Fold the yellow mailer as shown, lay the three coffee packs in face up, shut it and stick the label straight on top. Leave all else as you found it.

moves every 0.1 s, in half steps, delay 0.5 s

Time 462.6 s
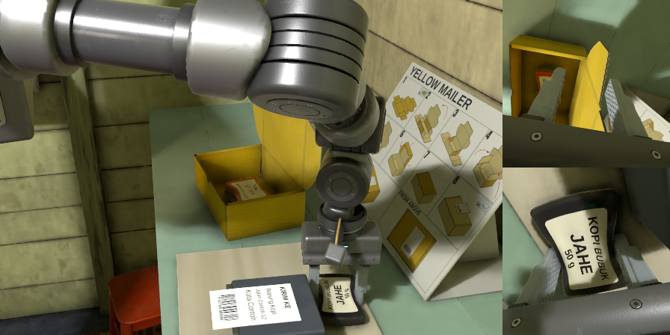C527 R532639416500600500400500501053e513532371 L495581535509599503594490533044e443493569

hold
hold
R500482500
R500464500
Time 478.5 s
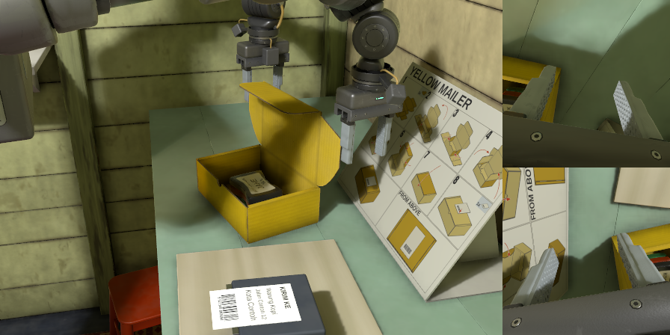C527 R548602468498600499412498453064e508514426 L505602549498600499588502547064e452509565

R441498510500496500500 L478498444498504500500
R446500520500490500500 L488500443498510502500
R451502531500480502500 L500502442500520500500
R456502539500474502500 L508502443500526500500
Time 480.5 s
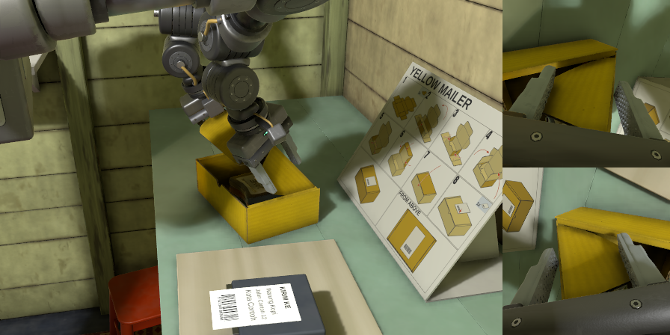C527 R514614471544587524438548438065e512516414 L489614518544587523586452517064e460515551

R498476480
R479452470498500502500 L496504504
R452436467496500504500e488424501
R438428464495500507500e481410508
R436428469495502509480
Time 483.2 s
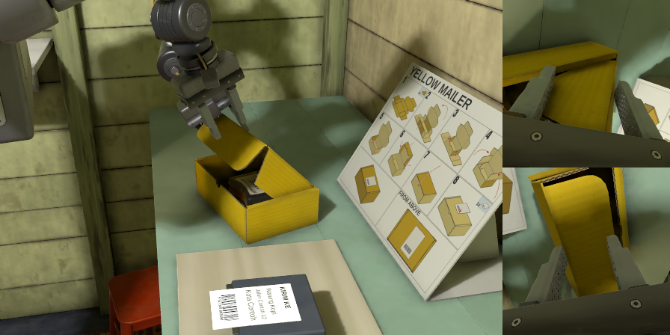C527 R490592477532593517418536456044e502495429 L488614519544587523586452517064e461516549

R506542503507500487500 L490490523493492507500
R496536496512500479500 L480474542487484511500
R489532495513500474497 L463468546483480514500e453456573
R485532496513500474509 L446472538482480516500e451458568
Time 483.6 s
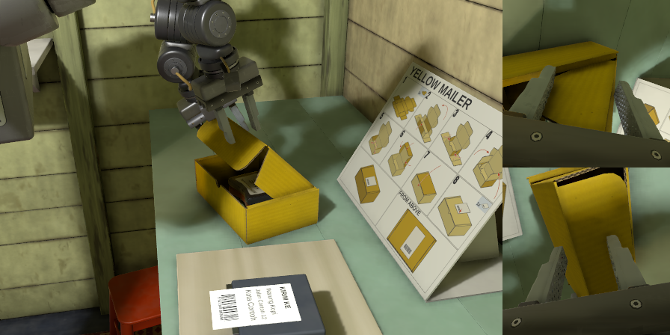C527 R497597481525596513415528455044e504499427 L488614518544587523586452517064e461516549

R485536494514500476500 L441474528482480516500e452462559
R483540492514500476500 L444478524483482514500
R485538492508500485500 L456484519487486511500
R485534494502500496500 L467490516491490509500
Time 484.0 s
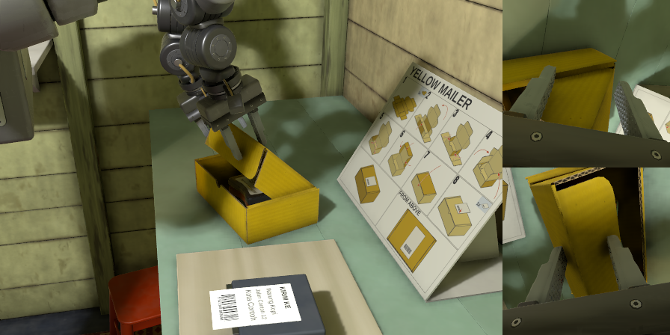C527 R498605482533593517418537456045e505506430 L486612523539589522587456523064e458514556

R489526493491500513500 L483494508
R491518493485500528500e527490455 L494500501498498502500
R493512495482500536500e531482446
R493510495482500536500
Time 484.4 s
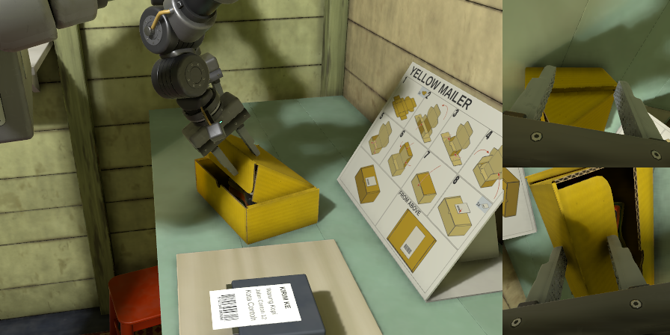C527 R496612481549583526426555461045e501513440 L475606529527595515586469540064e448507569

R494510497482500536500
R494512499482500536490
R496510498482500536500
R496510498482500534500
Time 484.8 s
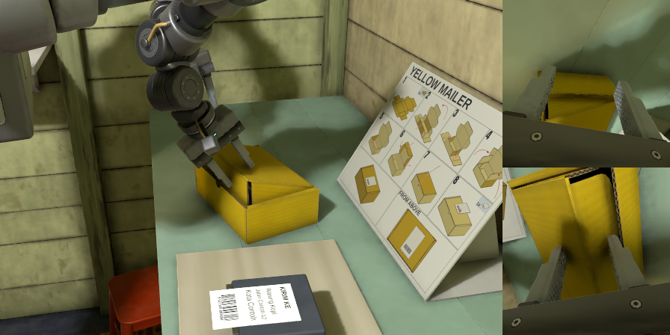C527 R493616479544587522423549459044e502517439 L470604531523597512585474545064e444505573

R496516498485500528508
R498522498490500519500
R498522498495500511500
R500520500
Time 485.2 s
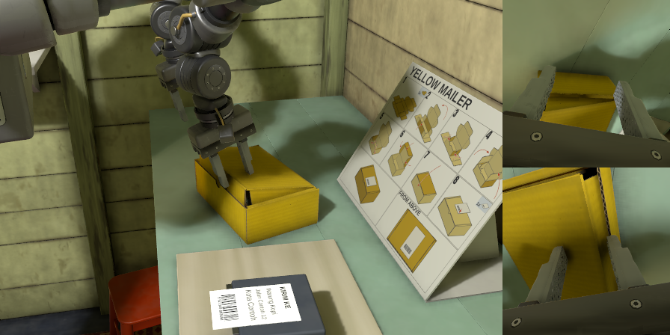C527 R492618479521597511414523455043e506516431 L471604531523597512585474546064e444505573

R500516500
R500514500
hold
hold
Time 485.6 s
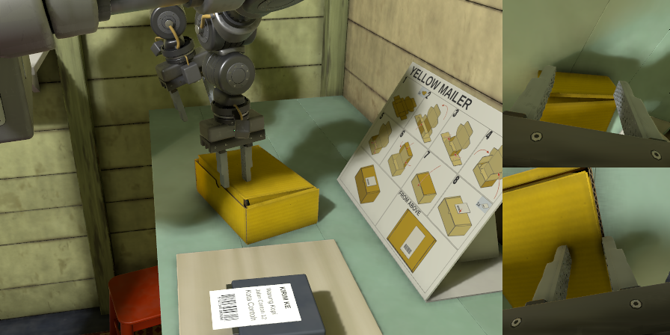C527 R491620478502600501412502453040e507519429 L471604531523597512585474546064e444506573

hold
hold
hold
L502502502
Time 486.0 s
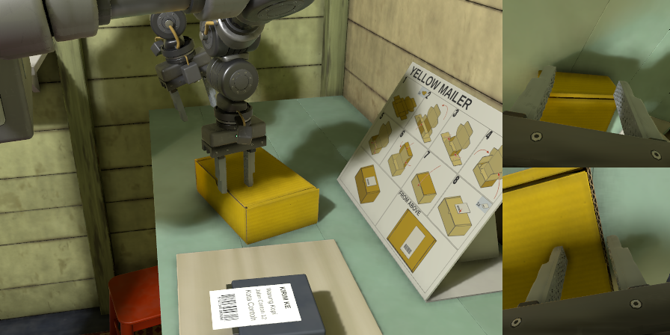C527 R491623478500600500412500453044e507521430 L471604531523597512585474545064e444505573

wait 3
R500488500
R502470498
R503452494e502452486
R505446487e502446482 L498502500
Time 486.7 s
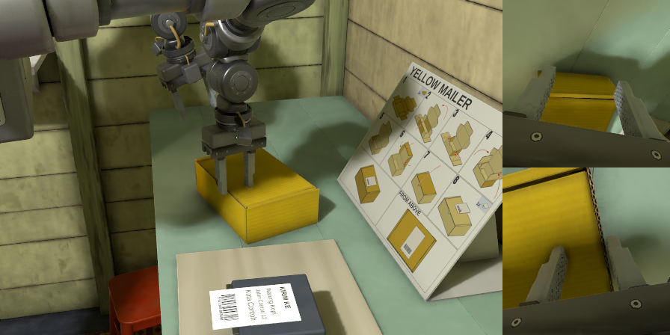C527 R491623478500600500412500453044e507521430 L471604531523597512585474545064e444506573

R508450485
R508462485
R505482489
hold
R500502500
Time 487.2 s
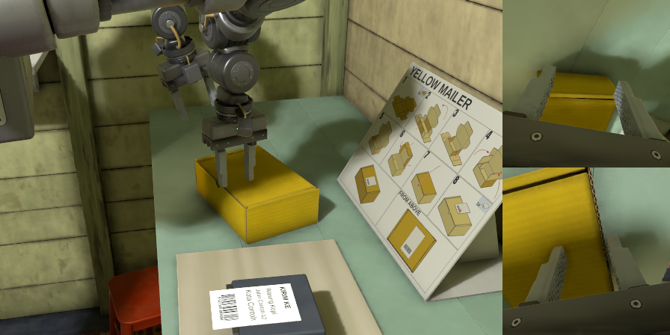C527 R492618478500600500412500453044e507517428 L471604532523597512585475546064e444506573

hold
B499500499
B491500492
B476500480
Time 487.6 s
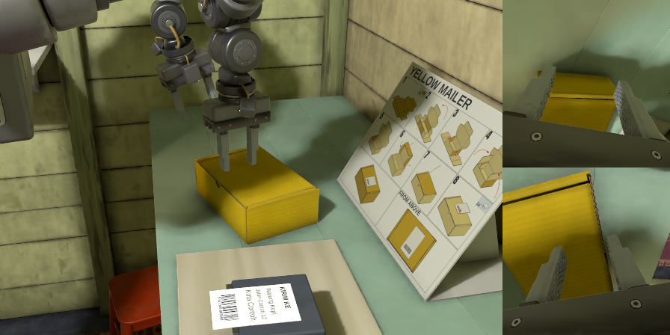C527 R493609475500600500412500453044e508510424 L471604532523597512585474545064e444506573

L498500496 B460501466
R491496491 B450502456
B448502455
L493496495 B452502461
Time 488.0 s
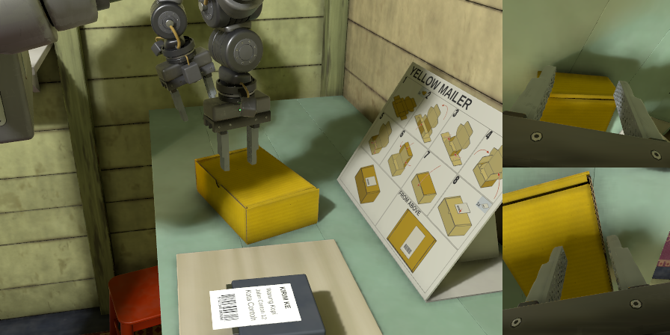C527 R493609475500600500412500453044e508510424 L471604532523597512585474545064e444506573

B464501471
B481500485
R509508509 L509510509
hold
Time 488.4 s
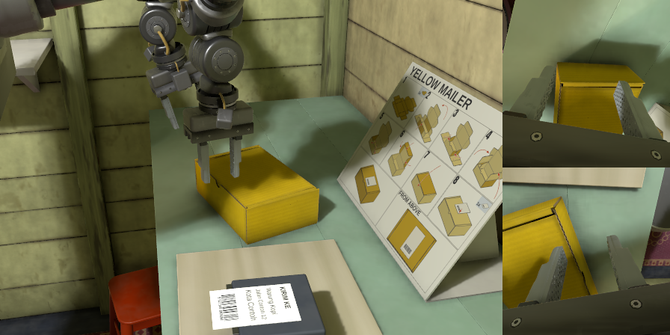C527 R482610461499600500408499461044e492510409 L465605519523597509589475538064e441506563

hold
hold
hold
hold
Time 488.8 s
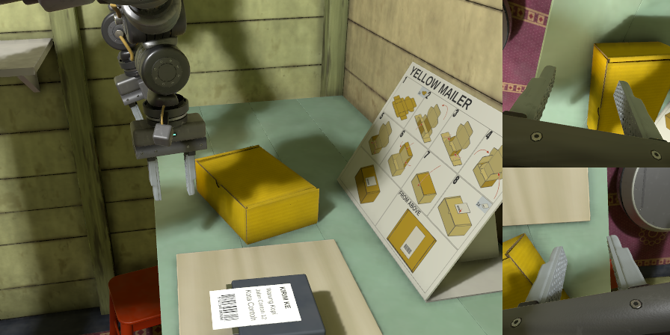C527 R467609446501600500405501469044e473510394 L455603506525597508592474530064e437506552

hold
R506504483501502494500 L500504516
R508502459503504488500 L493502531
R511502434506506479500 L487500546
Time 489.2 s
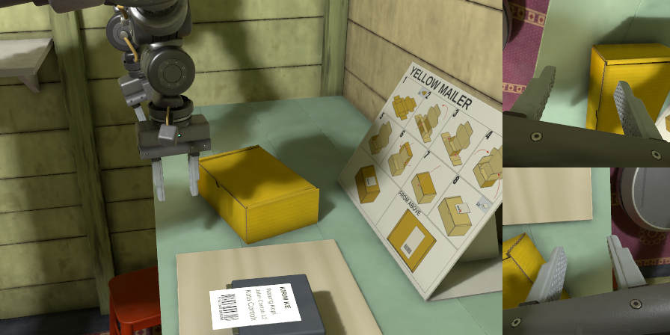C527 R468609447500600500405500469044e474510395 L456604507524597508592475530064e437506553

R515502418507506473500 L485500552
R520504405507508469500 L489502549
R522504403507508467500e501488432 L494502539
R522504401507508467500e499492434 L496502523
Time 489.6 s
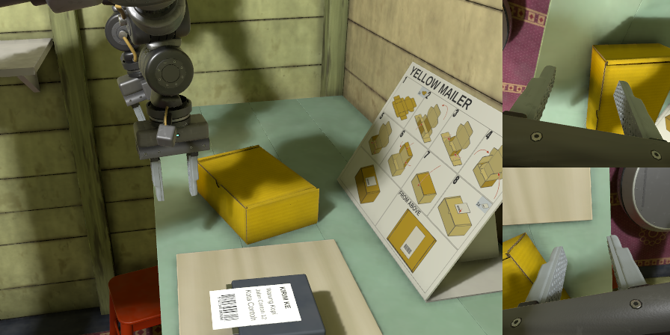C527 R468609446501600500405501470044e474510394 L456604508524597508592475530064e436506554

R520504401507508467495e499500434
R519504399507508467500e497508436
R522504401507508469500
R522504403507510469500
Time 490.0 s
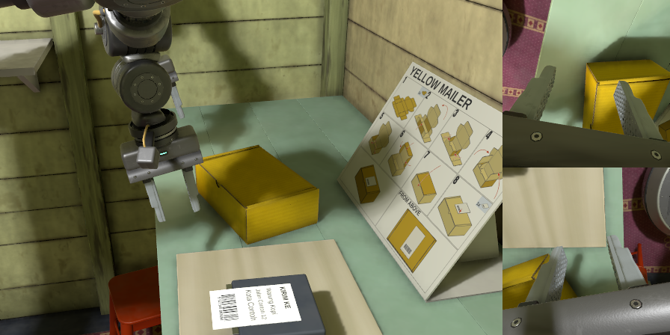C527 R471609430519598504405520474044e475509380 L453604518524597508592474530064e429507564

R521504409507508469500
R514504428505506475500
R510504445504506481500
R507502471
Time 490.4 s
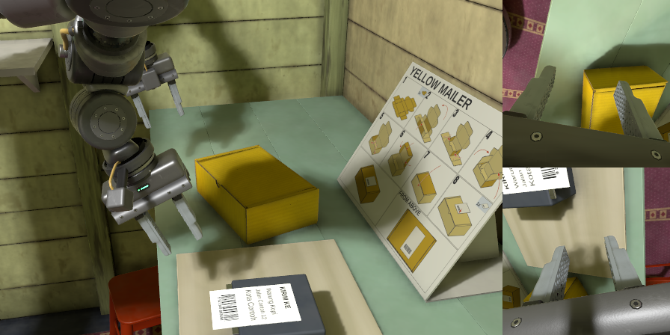C527 R475610410542590507411543481039e475510366 L453604521524597508592474530064e426507567

R505502489500500496500
hold
hold
R513518507
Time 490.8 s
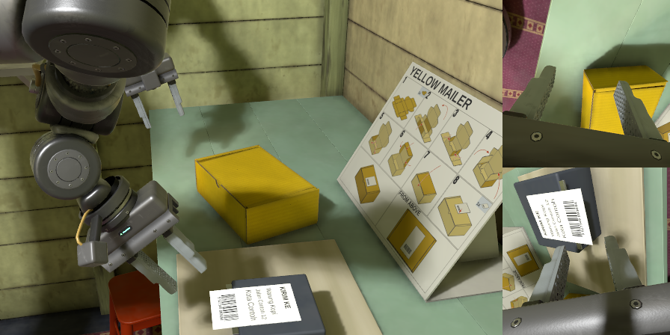C527 R479610392560580509421560489039e473516351 L453604521524597508592474530064e426507567

R528536513e485546449
R536544512e476566430
R535542510e471562437
R533538507
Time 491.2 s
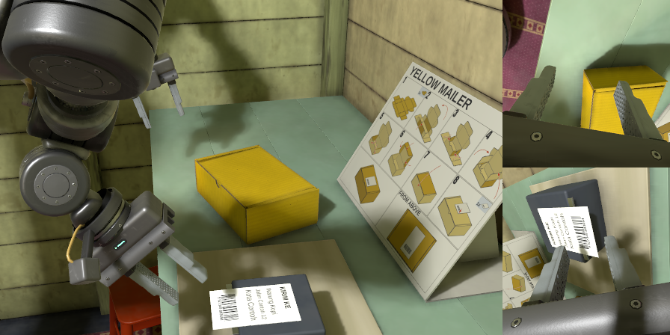C527 R480610388563577508424564490039e472518347 L453604521524597508592474530064e426507566

R531532505
R523512504
R514492502
R508478503
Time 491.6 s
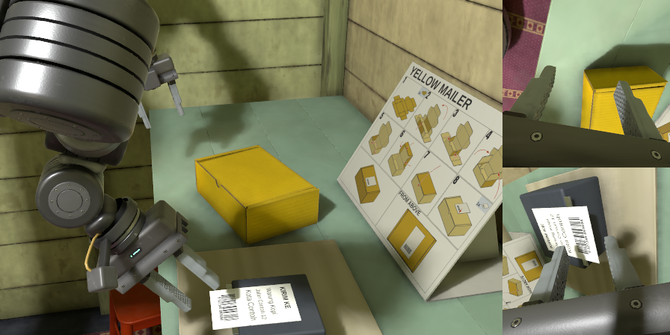C527 R484615390563577508424564490039e470526340 L453604521524597508592474530064e426507567

R504478502
hold
R500498500
hold
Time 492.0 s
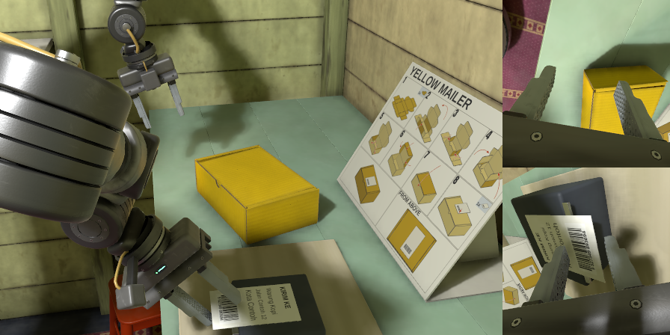C527 R490621391563577508424564490039e465534332 L453604521524597508592474530064e426507566

R500502498500502498461
hold
R500502500500500500500
hold
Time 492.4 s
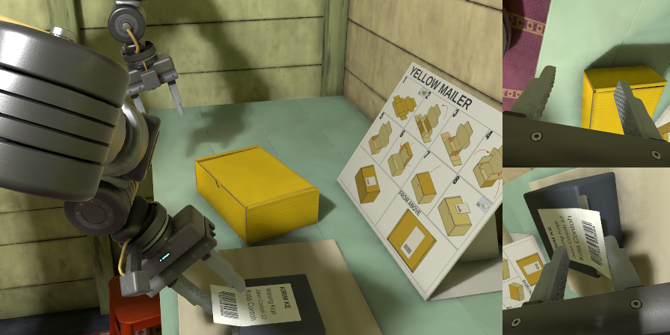C527 R492617391563577508424564490039e466531332 L453604521524597508592474530064e426507566

hold
hold
R502494500
R504476500
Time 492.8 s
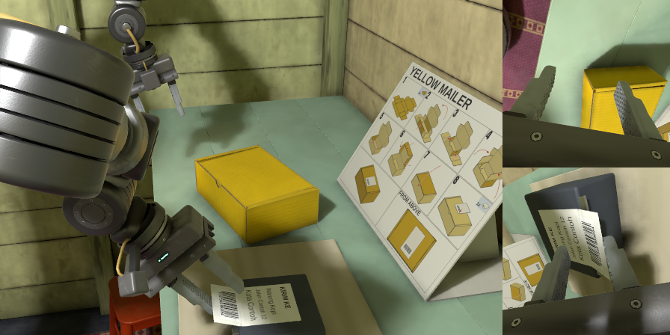C527 R491617391564576508424564490030e467531333 L453604521524597508592474530064e426507566

R508452501500500504500
R510434503499500510500
R508422501498500518500
R506418501496500523500e487402495
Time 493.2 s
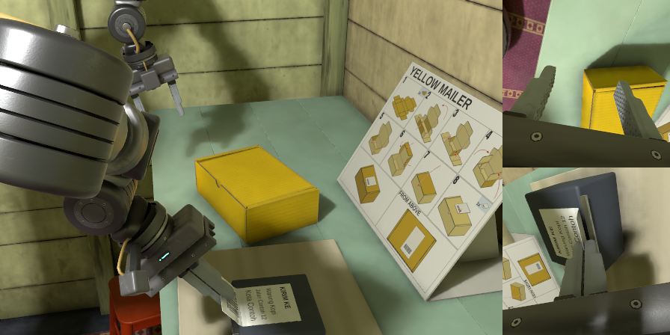C527 R492617391564576508424564490000e466531333 L453604521524597508592474530064e426507566

R504428500496500523500
R502444502496500519500
R502464500497500512500
R502486500499500506500
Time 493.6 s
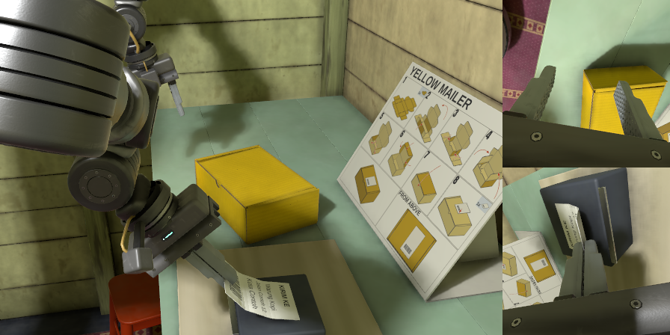C527 R493608391561579508422562490000e467522333 L453604521524597508592474530064e426507566

hold
hold
hold
R502502522500498500500
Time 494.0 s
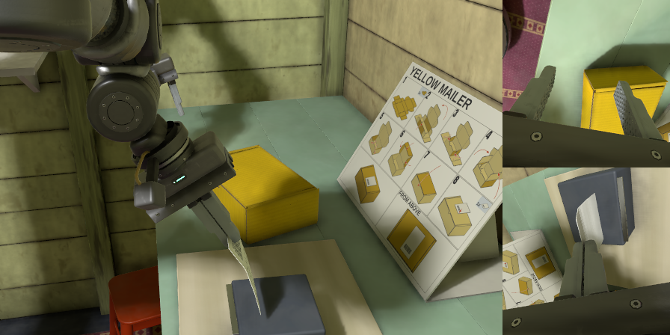C527 R494593391549587506414549489000e464506333 L453604521524597508592474530064e426507566

R505504544500496500500
R508506574500492500500
R510506593500490500500
R511506605500490500500e530492595
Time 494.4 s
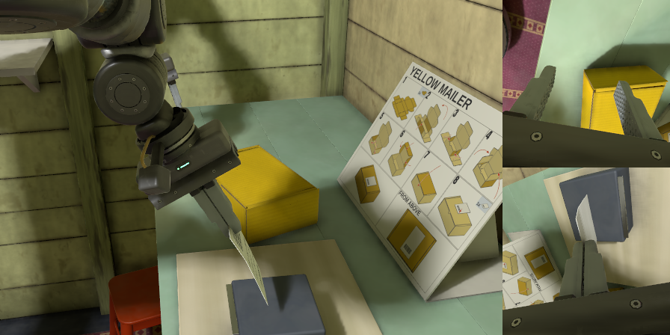C527 R494591391546588506412547488000e464505333 L453604521524597508592474530064e426507566

R512506609500490500500e525490602
R512506611500488500500
R512506611502488500500
R512506611502488500500
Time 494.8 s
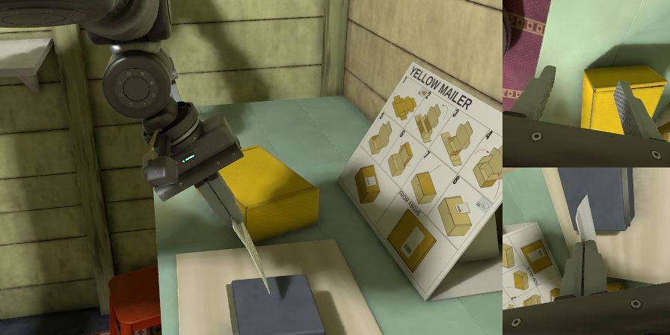C527 R495591400546588507413547486000e467505340 L453604520524597508592474530064e426507566

R512506611502488500500
R512506609500488498500e500502593
R512504611500488498500e496504593
R510506610500488500500e491508589
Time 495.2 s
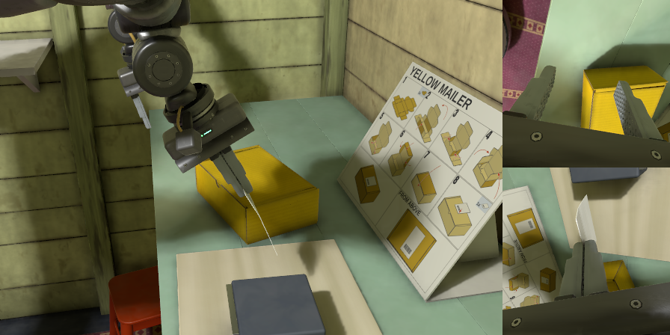C527 R498592422545589510414546479000e473504361 L453604521524597508592474530064e426507566

R510506610502488500500e487510590
R512506611502488500500e481510590
R514504609500488500500e477514589
R511506607500488500500e472514592
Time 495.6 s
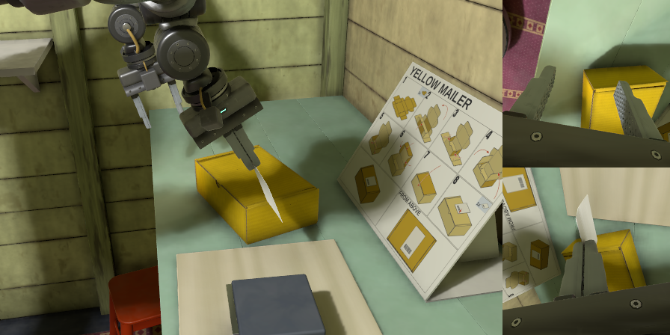C527 R501593445544589515416546472000e475507380 L453604520524597508592474530064e426507566

R511506601502490498500
R509504582502492498500
R506502558502494498500
R505502528
